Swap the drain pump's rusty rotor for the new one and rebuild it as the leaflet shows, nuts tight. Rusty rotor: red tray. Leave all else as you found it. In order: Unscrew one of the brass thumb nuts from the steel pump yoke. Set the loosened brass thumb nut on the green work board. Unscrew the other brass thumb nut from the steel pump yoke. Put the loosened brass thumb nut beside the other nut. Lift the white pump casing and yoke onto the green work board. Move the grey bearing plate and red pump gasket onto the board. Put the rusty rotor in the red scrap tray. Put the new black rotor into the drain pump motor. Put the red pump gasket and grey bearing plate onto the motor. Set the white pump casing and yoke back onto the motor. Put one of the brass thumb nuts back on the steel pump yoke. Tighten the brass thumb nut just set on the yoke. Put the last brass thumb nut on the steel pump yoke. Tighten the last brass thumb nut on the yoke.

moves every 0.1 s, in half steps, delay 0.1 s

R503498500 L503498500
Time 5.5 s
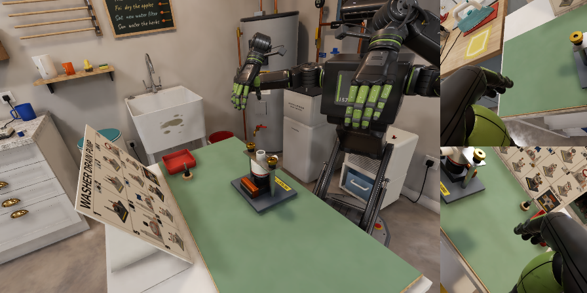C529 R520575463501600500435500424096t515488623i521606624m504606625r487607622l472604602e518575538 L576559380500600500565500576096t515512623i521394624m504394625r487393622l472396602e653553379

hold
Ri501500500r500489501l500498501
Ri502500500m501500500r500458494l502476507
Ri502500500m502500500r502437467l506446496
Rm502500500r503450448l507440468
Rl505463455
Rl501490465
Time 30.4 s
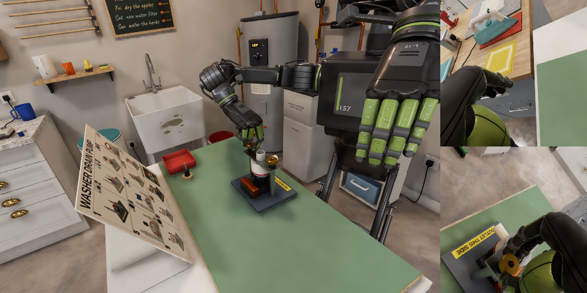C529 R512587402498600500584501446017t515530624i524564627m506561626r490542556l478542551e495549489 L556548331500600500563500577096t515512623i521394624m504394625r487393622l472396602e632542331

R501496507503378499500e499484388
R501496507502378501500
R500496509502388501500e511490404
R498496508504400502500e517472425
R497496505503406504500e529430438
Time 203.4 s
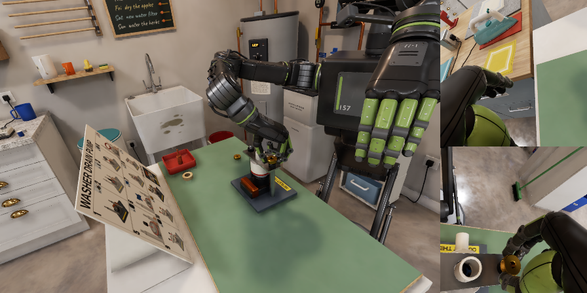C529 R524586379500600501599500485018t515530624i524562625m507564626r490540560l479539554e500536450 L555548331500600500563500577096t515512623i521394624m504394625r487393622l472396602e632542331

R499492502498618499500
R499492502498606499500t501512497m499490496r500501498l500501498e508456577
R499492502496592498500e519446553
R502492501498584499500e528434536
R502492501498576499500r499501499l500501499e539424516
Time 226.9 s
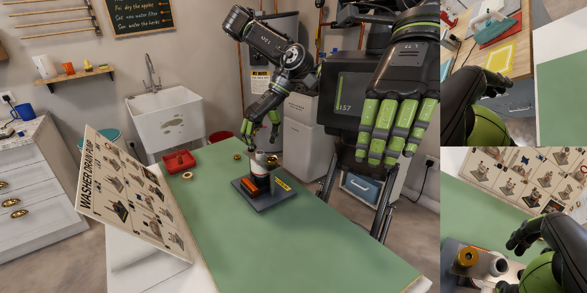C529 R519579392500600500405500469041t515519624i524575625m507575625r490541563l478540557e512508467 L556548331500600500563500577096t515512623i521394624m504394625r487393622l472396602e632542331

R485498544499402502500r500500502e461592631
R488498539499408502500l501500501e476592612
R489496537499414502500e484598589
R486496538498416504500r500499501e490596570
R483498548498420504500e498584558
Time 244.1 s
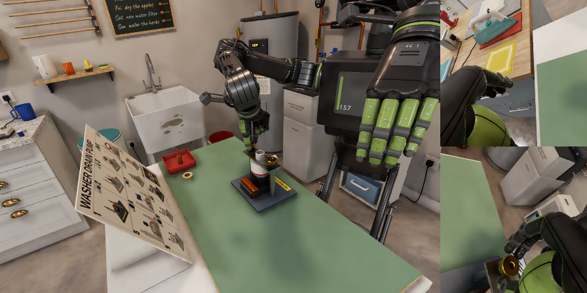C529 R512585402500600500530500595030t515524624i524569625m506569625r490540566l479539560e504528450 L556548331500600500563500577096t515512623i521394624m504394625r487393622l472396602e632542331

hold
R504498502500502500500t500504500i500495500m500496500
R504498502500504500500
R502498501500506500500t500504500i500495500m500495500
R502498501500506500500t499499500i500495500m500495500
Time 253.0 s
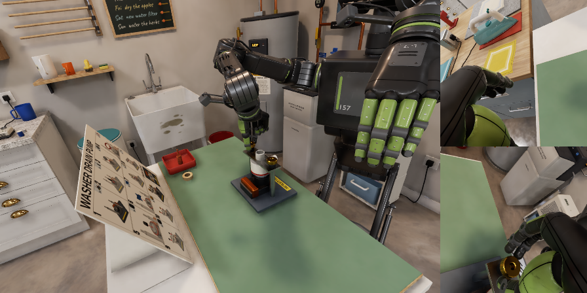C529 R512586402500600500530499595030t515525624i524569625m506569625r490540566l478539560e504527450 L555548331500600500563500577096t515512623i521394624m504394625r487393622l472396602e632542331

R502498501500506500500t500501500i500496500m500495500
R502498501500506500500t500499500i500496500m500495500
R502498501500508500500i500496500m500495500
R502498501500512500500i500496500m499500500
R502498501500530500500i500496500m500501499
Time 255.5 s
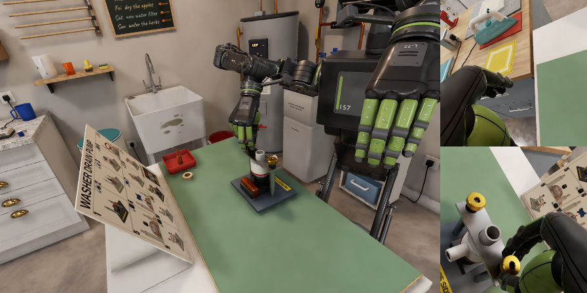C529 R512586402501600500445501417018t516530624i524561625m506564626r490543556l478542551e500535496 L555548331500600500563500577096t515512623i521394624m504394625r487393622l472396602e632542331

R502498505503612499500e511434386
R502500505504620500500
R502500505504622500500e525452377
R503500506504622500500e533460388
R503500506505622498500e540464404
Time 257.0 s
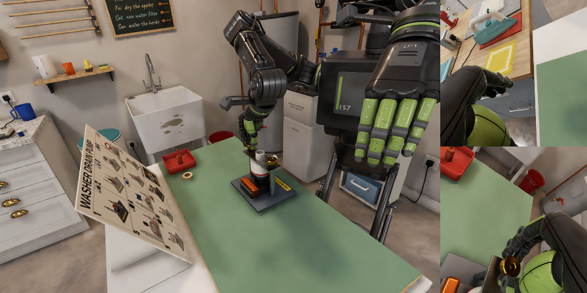C529 R511586402500600500469500595018t515528624i524560625m506563625r490543556l478542551e515510448 L555548331500600500563500577096t515512623i521394624m504394625r487393622l472396602e632542331

hold
R502498501500500500500
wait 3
R504498502500496500500i499496499m500493497
R506500501500486500500t500505499i499498500m500497499
R506500501500466500500t500499500i500501500m500501500
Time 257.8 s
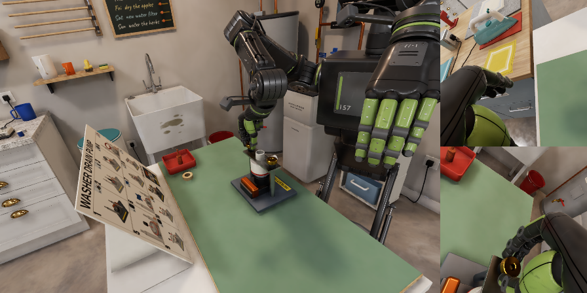C529 R511586402500600500467500594018t515528624i524560625m506563625r490543556l478542551e515510448 L555548331500600500563500577096t515512623i521394624m504394625r487393622l472396602e632542331

R506498501500442500500t499497500i500502500m500502500
R505498503500412500500t499495500i500504500m500504500
R504498502499390502500t499496500m500504500e490490553
R504498502499382502500t500499500i500502499m500503500
R504498502499378502500e463522589
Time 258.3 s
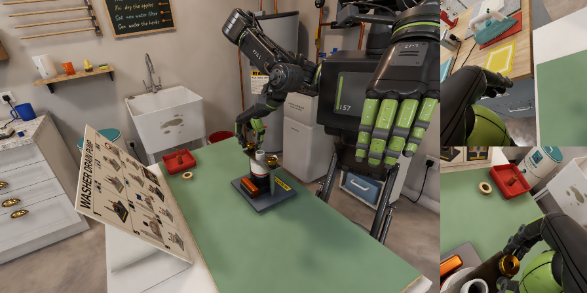C529 R512586402500600500412500548028t515523624i524565626m506567625r490543556l478542551e514509455 L556548331500600500563500577096t515512623i521394624m504394625r487393622l472396602e632542331

R502496501499380502500t500501500
R501496503498380504500i500499500
R501496503496384503500
R503496504497390501500
R502496501499398502500
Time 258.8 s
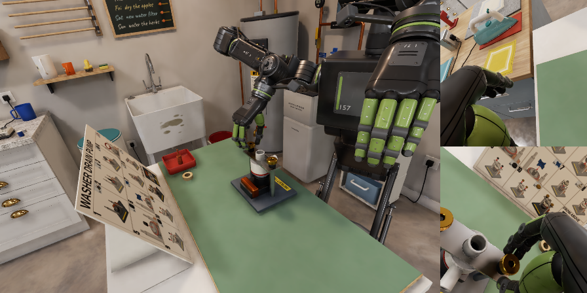C529 R512586402500600501417500444028t515524624i524566625m506568625r490543556l478542551e504520483 L555548331500600500563500577096t515512623i521394624m504394625r487393622l472396602e632542331

R502496501499406502500e492562573
R500496500497410501500
R500496500497414501500e494554536
R500498500500418500500e489552512
R500498500500418500500e485550494
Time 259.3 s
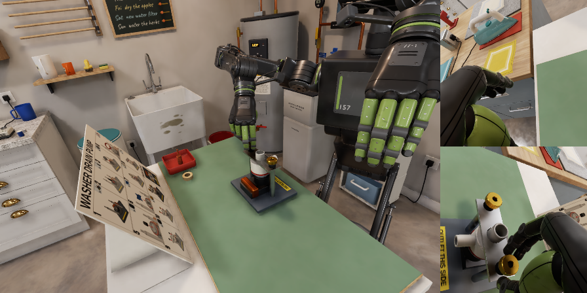C529 R512586402499600501489500401028t515524624i524565625m506568625r490543556l478542551e501537501 L555548331500600500563500577096t515512623i521394624m504394625r487393622l472396602e632542331

R499498502499414502500e483546477
R499498502499410502500e480544462
R502500501499402502500
R502500501501392503500
R503498499501386503500i499497500
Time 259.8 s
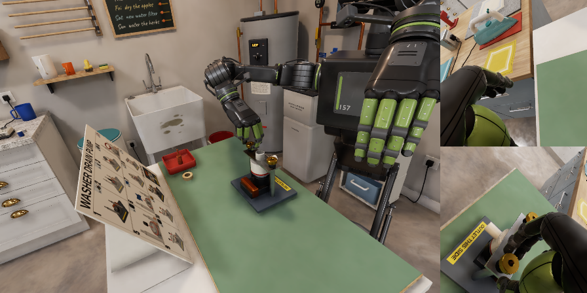C529 R512586402500600500567500426028t515524624i524567625m506568625r490543556l478542551e496548494 L555548331500600500563500577096t515512623i521394624m504394625r487393622l472396602e632542331

R503498499501380503500i499496499
R503500499499378502500e496492389
R504500500501378503500e506482392
R504500502501388503500
R502498501501398503500e515484417
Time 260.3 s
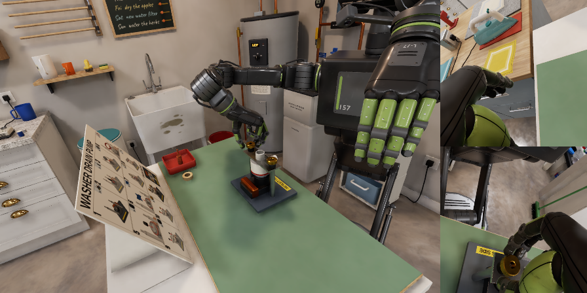C529 R512586402500600500596500527027t515524624i524565625m506568625r490543556l478542551e494547468 L555548331500600500563500577096t515512623i521394624m504394625r487393622l472396602e632542331

R502500501500406504500e523444435
R504500500500400504500i500504501m500501500r500498502l500499502e538404446
R504498502500390504500i501505501e546400448
R502496501501422503500r500499502e534438466
R502496501502468501500i500502500r500500502l501498503
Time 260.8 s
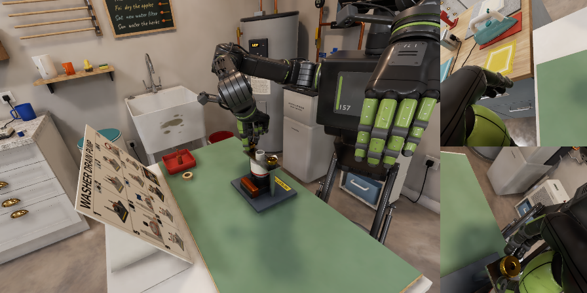C529 R512586402500600500536500593029t515524624i524568625m506569625r490542558l478541552e502531451 L556547331500600500563500577096t515512623i521394624m504394625r487393622l472396602e632542331

Rr500499506l501498503
Rl501499505
Rr500500504
Rr500500502l500501503
Rt500505500i500495500m500495500r500499502l500500502
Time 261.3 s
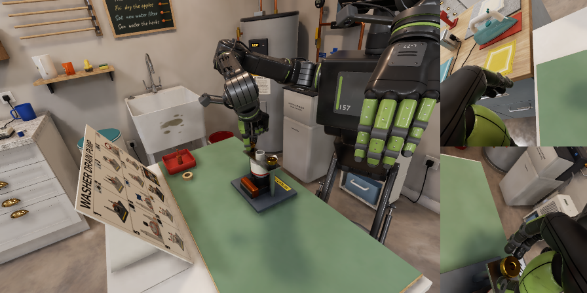C529 R512586402500600501530499595030t515524624i524569625m506569625r490541564l479539558e504528450 L555548331500600500563500577096t515512623i521394624m504394625r487393622l472396602e632542331

R502498501497502501500r500499502
R502498501497504501500i500495500m500495500
R501498503500506500500t500499500i500495500m500495500
R502498501500508500500i500495500m500495500
R502498501500508500500i500495500m500500499
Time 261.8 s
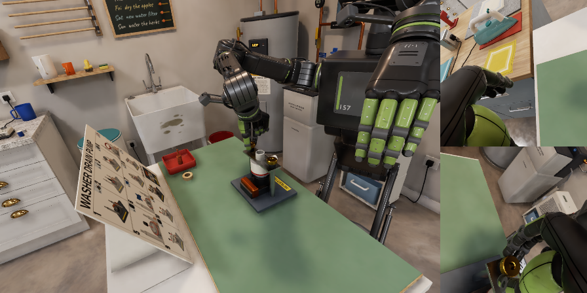C529 R512586402500600500533500594021t515526624i524562626m506564626r490540566l479539560e503528450 L555548331500600500563500577096t515512623i521394624m504394625r487393622l472396602e632542331

R502498501500516500500t500503500i499499500m500498499
R503498499500534500500t501509498i499497498m500495498r500501499l500500499e497502505
R503498499500560500500t501511498i499496498m500493498r500500497l501500497
R502498501500590500500i499495498e487504536
R502498501499610497500t501510498i499493498m499492497r500500497l501501497
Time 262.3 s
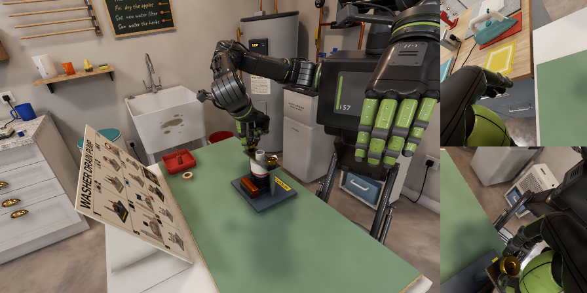C529 R512586402499600501564500577019t515528624i524561625m507563626r490540564l479539558e502529452 L555548331500600500563500577096t515512623i521394624m504394625r487393622l472396602e632542331

R500496500499620497500t501510497r500500497l501501497
R500496500498620499500t501511497m499491497r500500497e476534596
R500496500498620499500t501512497i498492498m500490496r500500497l500500498
R497496501498622499500r500500497l500500498e492532612
R497494501498620499500t500511497l500500498
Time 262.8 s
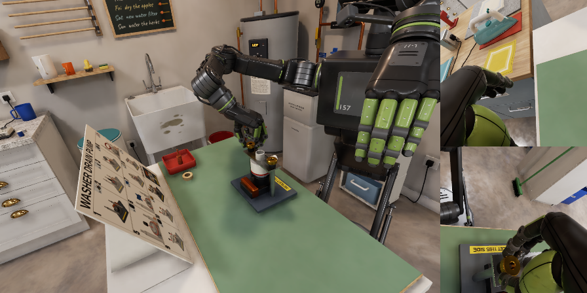C529 R512586402500600501597501478018t516529624i524561626m507564626r490540560l479540554e497534475 L555548331500600500563500577096t515512623i521394624m504394625r487393622l472396602e632542331

R497494501498616499500r500501498l500501498
R499494502498606499500e517504582
R499494502498596499500
R499494502497588501500i499491497r499501499l500501499
R501494503497582501500e516484529
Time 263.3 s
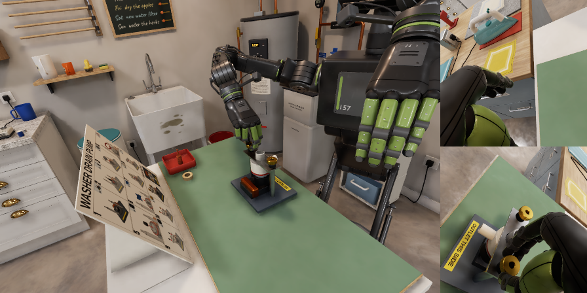C529 R512586402501600502535501406018t516530624i524562626m507564626r491541557l479541551e500537498 L556548331500600500563500577096t515512623i521394624m504394625r487393622l472396602e632542331

R501494503499578502500e510484515
R501496503500578500500i498492497r500502499e501496498
R503496504500580500500e492506482
R502496505502584501500e486504463
R502496505502590501500
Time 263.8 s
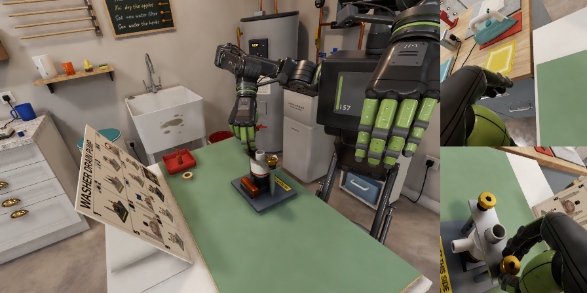C529 R512586402501600500462501408018t515530624i524561626m507564626r490543556l478542551e501536500 L555548331500600500563500577096t515512623i521394624m504394625r487393622l472396602e632542331

R503498504502598501500
R503498504504606502500
R503498504504614500500
R502498505503620499500e521446377
R502500505504622500500
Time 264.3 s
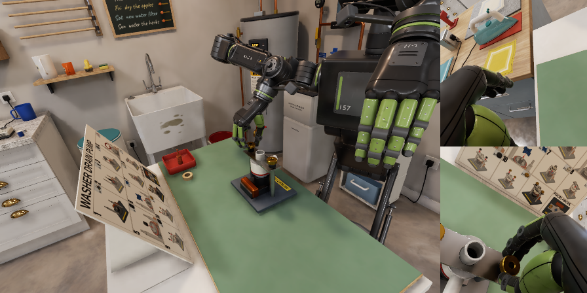C529 R512586402501600499402501479018t516529624i524561625m507564626r490543556l478542551e500526478 L555548331500600500563500577096t515512623i521394624m504394625r487393622l472396602e632542331

R504500505504620500500e537458393
R504500505504622500500e543460407
R504498505503618499500e542466425
R504500505503610499500e538474441
R505500503503596499500e539472453
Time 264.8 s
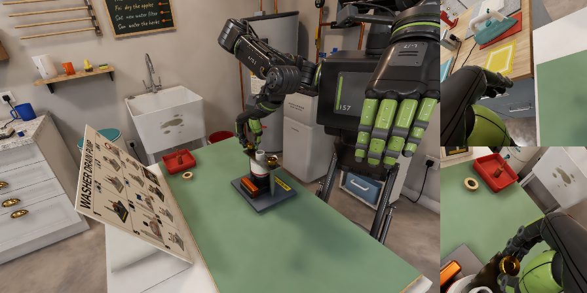C529 R512586402500600500445500584018t516528624i524560625m507562625r490543556l478542551e512513451 L555548331500600500563500577096t515512623i521394624m504394625r487393622l472396602e632542331

R504498502501558498500t499513496i499494498e529480470
R504498502500520500500
hold
hold
R504498500500494500500t499509498i499496499m499494498
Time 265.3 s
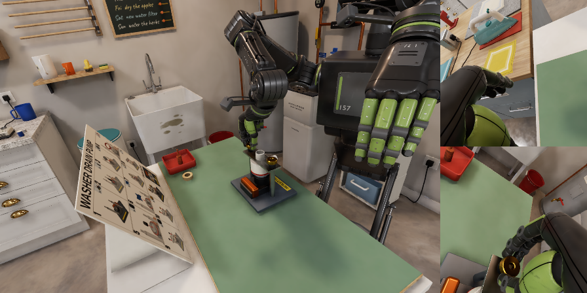C529 R512586402499600500469500595018t516528624i524560625m507562625r490543556l478542551e516510448 L555547331500600500563500577096t515512623i521394624m504394625r487393622l472396602e632542331

R504498500500488500500t500503500i500499500m500498500
R504498502500466500500t500499500i500501500m500501500
R504500502500440500500t500496500i500503500m500503500
R504500502500412500500t499495500i500504500m500505500
R504498502499390502500m500504500e488490552
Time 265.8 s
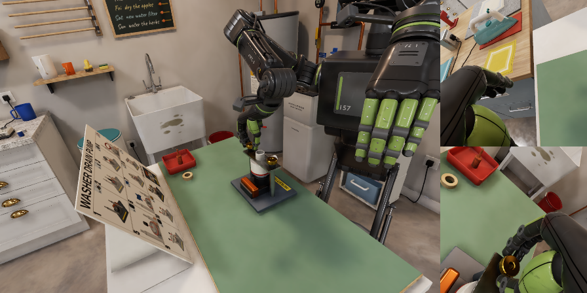C529 R512586402500600500440500580024t516525624i525563625m507565626r490543556l478542551e515510450 L556548331500600500563500577096t515512623i521394624m504394625r487393622l472396602e632542331

R504496502499380502500t499500500i500502500
R504496502499378502500t500501500e462526588
R502496501499378502500
R499496502499382502500
R501496503499384502500
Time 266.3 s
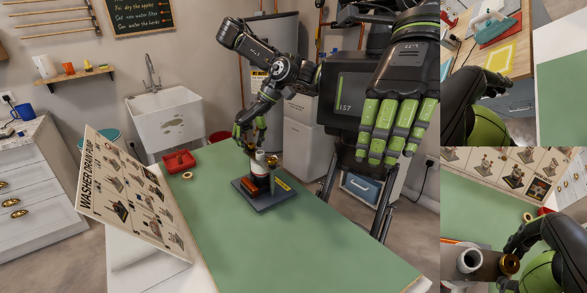C529 R512586402500600501401500483028t516524624i525567626m507568626r490543556l478542551e508513471 L555548331500600500563500577096t515512623i521394624m504394625r487393622l472396602e632542331

R503496504497388501500i500502500m500502500r500499501l500499501e475574614
R502496501496398503500r500499502
R500496500496406503500i499502500m500501500r500498506l501498505
R500498500499412502500l500499504
R500496500500414500500t499500500r500499503l500499503e494554533
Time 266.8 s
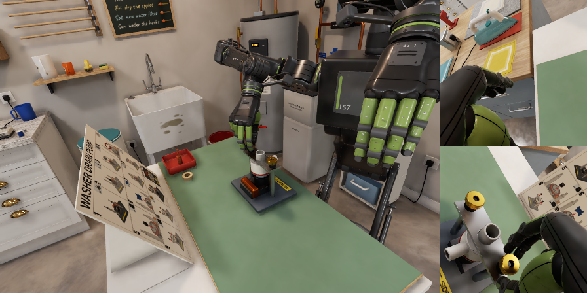C529 R512586402499600501458500409030t516524624i524569626m507569626r490541560l479540554e502531497 L555547331500600500563500577096t515512623i521394624m504394625r487393622l472396602e632542331

R500496500499414502500r500500502l500500502e491552513
R500498500499414502500r500500502e487548500
R499498502499412502500l501500502e483544477
R500498500500408500500r500500502e479540459
R502500501500400500500r500500502l500500502
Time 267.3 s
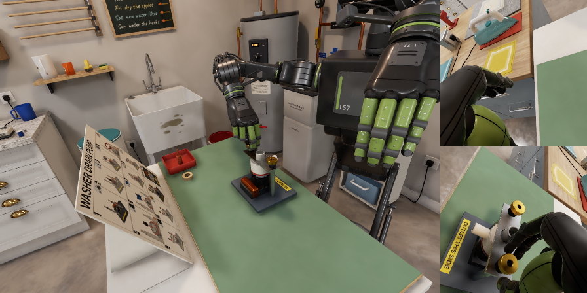C529 R512586403500600501537501407030t515524624i524569626m507569626r490541563l479539557e499544500 L555547331500600500563500577096t515512623i521394624m504394625r487393622l472396602e632542331

R503500499501392503500r500500502l500500502
R503498499499384502500
R504500500499380502500r500499501
R504500500501380503500e497490387
R504500500500378504500
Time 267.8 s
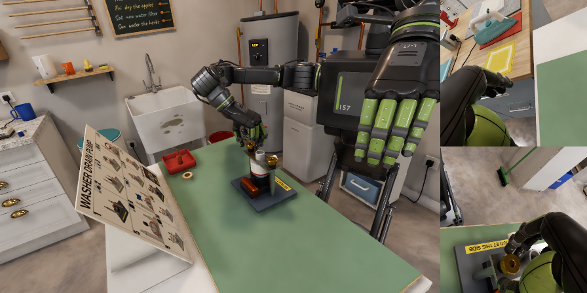C529 R512586402501600500599499485030t515524624i524569626m507569626r490540566l478539559e494548479 L555548331500600500563500577096t515512623i521394624m504394625r487393622l472396602e632542331

R504498500500386504500e511488399
R504500502503398504500e516480420
R502498501502408505500e525442436
R504498500500398504500e539406444
R504496502500392504500e545402449
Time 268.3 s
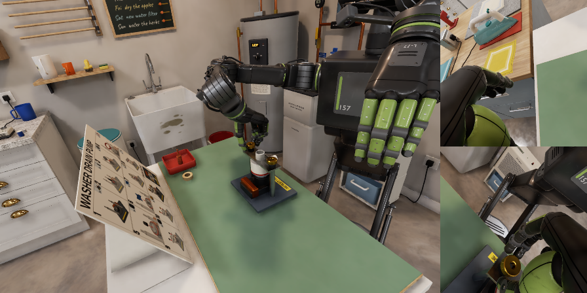C529 R512586402500600500568500574030t515524624i524569626m507569626r490540566l479539559e497541456 L555548331500600500563500577096t515512623i521394624m504394625r487393622l472396602e632542331

R502496501501426503500e533438468
R502498501502470501500
R499500502500494500500
hold
Rt500505500i500494500m500495500
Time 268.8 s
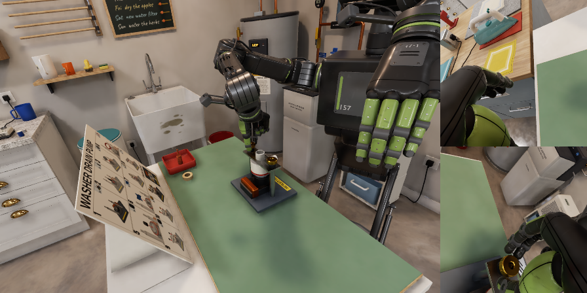C529 R512586402500600500530500595030t515524624i524569626m507569626r490540566l479539559e504528450 L556548331500600500563500577096t515512623i521394624m504394625r487393622l472396602e632542331

R501498503500502500500m500494500
R501498503500504500500t500505500i500494500m500494500
R501498503500506500500t501500500i500494500m500494500
R502498501500506500500i500494500m500499500
R502498501500506500500i500494500
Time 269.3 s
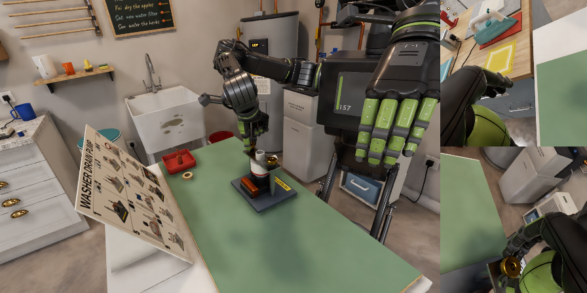C529 R512586402500600501533499594020t515527625i524561626m507563626r490540566l479539559e503528450 L556548331500600500563500577096t515512623i521394624m504394625r487393622l472396602e632542331

R502498501500506500500t501512497i499495498m499493497r500500499l500500499
R502498501500508500500t501523493i498491496m499487495r500500497l500500497
R503498499500512500500t501524493i498491496m499487495l501500497
R503498499500526500500t502523493i498490496r500500497
R504498502500546500500t502522493r500500497l501501498e495502513
